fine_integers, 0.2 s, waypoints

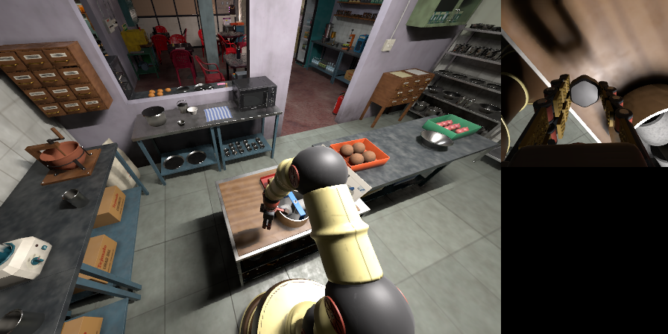R 481 82 128, 1 0 -100, 97 -26 1, 41. Base. Camera 58 191 1026, 69 -2 -72, -3 -100 0
48094,8216,12834,24913,19070,93,4080,0,0,0

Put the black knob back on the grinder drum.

48270,8012,16686,23291,21107,-28,3174,-1,1,0
